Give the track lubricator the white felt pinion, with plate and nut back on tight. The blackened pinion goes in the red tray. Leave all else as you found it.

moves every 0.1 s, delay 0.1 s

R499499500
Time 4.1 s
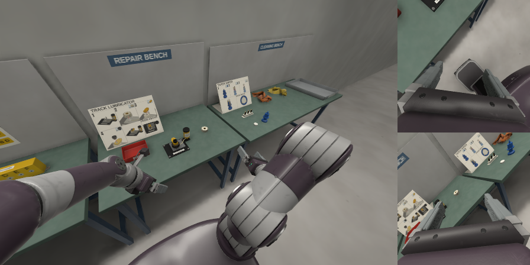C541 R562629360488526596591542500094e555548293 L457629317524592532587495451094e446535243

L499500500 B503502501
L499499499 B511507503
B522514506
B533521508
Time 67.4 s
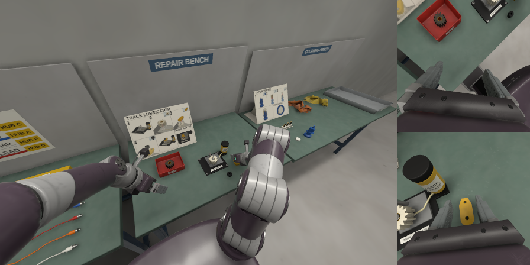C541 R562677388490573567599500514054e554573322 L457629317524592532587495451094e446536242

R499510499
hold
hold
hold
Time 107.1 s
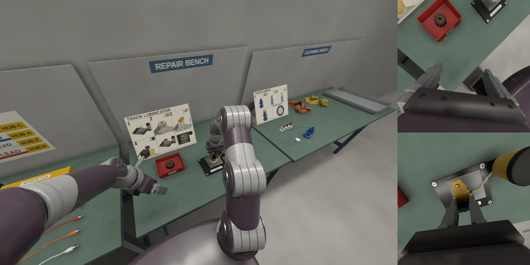C541 R524669379500600499596501528028e528560332 L458631317524592532587495451094e446538242

R501498498500454499508
R501498498500445500500
R500498498500445500500
R500499499500446500500
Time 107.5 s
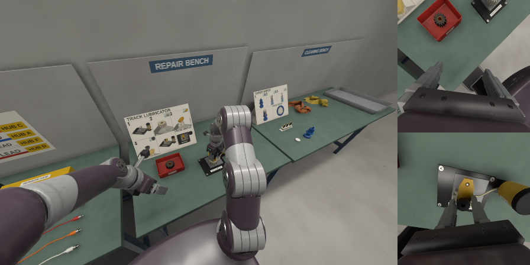C541 R524669379500600499559501580036e528560332 L458631317524592532587495451094e446538242

R500499499500446500500
R500499499500446500500
R500499499500446500500
R500499499500446500500
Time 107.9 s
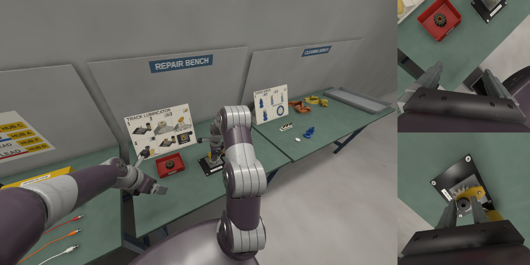C541 R524669379500600499482501598036e528560332 L458631317524592532587495451094e446538242

R500498499500445500500
R500498499500445500500
R500499499500446500500
R500499499500446500500
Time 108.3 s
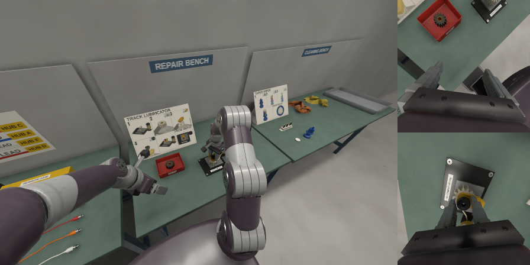C541 R524669379500600499416501554036e528560332 L458631317524592532587495451094e446538242

R500499499500446500500
R500499498500446500500
R500499498500453500464
R500499499500492499500
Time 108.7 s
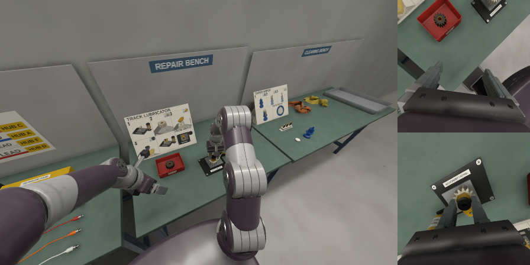C541 R524669379500600499405500470028e528560332 L458631317524592532587495451094e446538242

R501499499500533499500
R501499499500552500500
R501499499500556500500
R501499499500556500500
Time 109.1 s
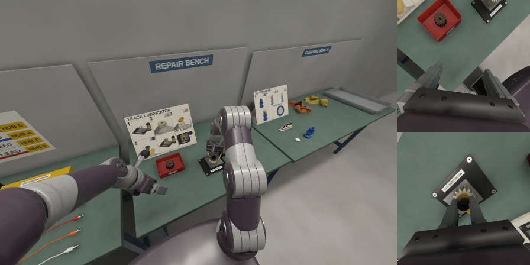C541 R524669379500600499402500522028e528560332 L458631317524592532587495451094e446538242

R501499499500556500500
R501499499500556500500
R501499499500556500500
R501499499500556500500
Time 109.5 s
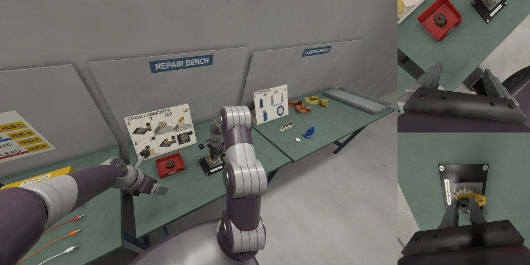C541 R524669379500600499460501592028e528561332 L458631317524592532587495451094e446538242

R501499499500556500500
R501499499500556500500
R501499499500554500500
R501499500500549500500
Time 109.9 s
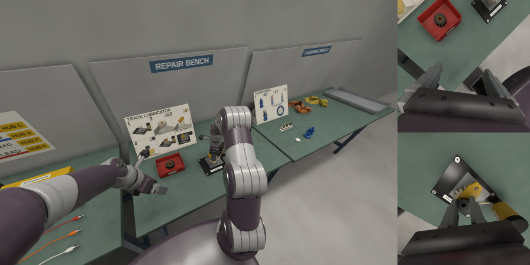C541 R524669379500600499532501595028e528561332 L458631317524592532587495451094e446538242

R501499500500542500500
R501499500500533500500
R500499500500524500500
R500499500500514500500
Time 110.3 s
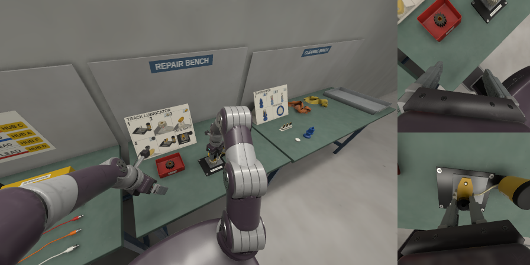C541 R524669379500600499577501564028e528561332 L458631317524592532587495451094e446538242

hold
hold
R501499500500501500522
hold
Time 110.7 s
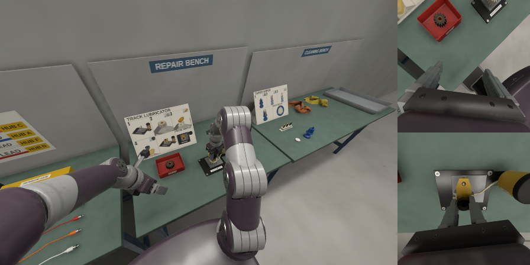C541 R524669379500600499582501558028e528561332 L458631317524592532587495451094e446538242

hold
hold
R499497498501501500517
R499486498
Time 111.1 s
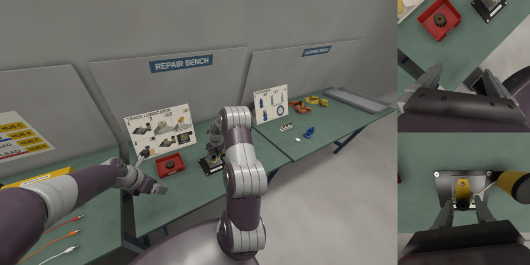C541 R524669379500600499582501557064e528561332 L458631317524592532587495451094e446538242

R500475497501500500510
R501468489503500500500
R502467480507500500512
R502472471511500501500
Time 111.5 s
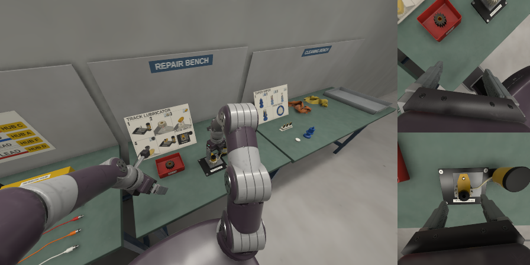C541 R525657375500600505582497557089e529551321 L458631316524592532587495451094e446538241

R502477465513500501505
R502480462514500501500
R502481463514500501500
R502484469511500501500e504485454
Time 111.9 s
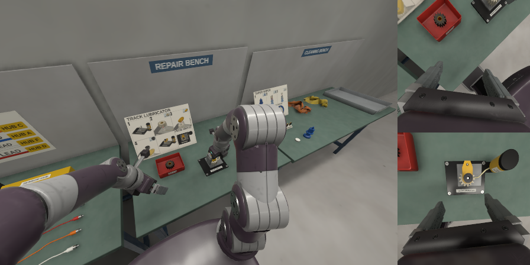C541 R525649362498597524582488555094e530543304 L458631317524592532587495451094e446538242

R502489477507500501500e503489469 Le500499501
R501494488504500500500e501495484
Re500499494
hold
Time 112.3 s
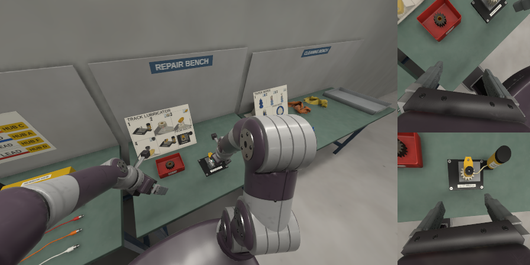C541 R526645354497594534582483554094e531539289 L458631317524592532587495451094e446539242

hold
hold
hold
R500499500
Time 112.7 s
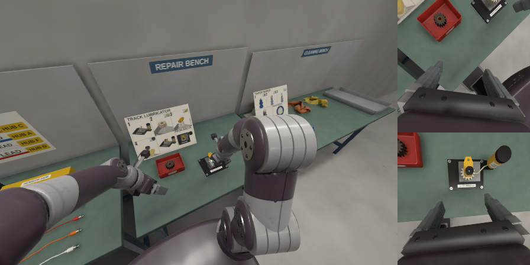C541 R526645354497594533582483554094e532539289 L458631317524592532587495451094e446539242

hold
hold
hold
hold
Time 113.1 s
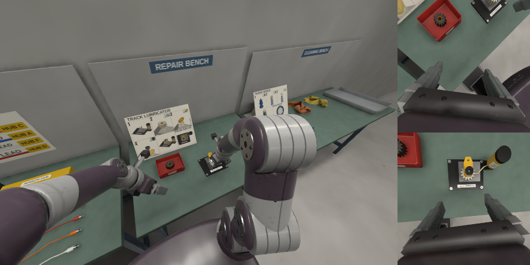C541 R526645354497594533582483554094e532539289 L458631317524592532587495451094e446539242

hold
hold
hold
hold
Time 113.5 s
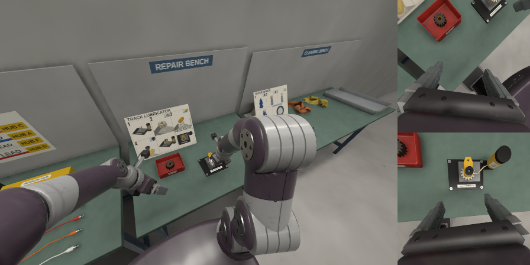C541 R526645354497594533582483554094e532539289 L458631317524592532587495451094e446539242

done
